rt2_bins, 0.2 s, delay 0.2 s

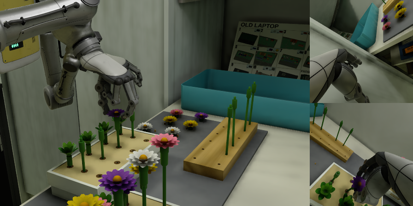R 526 -277 163, 1 -1 -100, 95 -31 1, 38, tips 14 20 133, 26 73 134, 6 74 133, -11 47 60. L 395 208 72, 11 37 -92, -95 -24 -21, 104, tips 9 10 133, 25 -112 135, 6 -113 135, -11 -113 131. Base. Camera 769 -1013 459, -19 92 -34, 98 20 -1

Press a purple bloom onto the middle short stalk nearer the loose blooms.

0 128 128 128 128 128 128 146 128 129 128 128 130 128 129 129 129 128 127 131 128 128 128 128 128 128 0 128 128 128 128 128 128 128 128 128 128 128 128 128 128 128
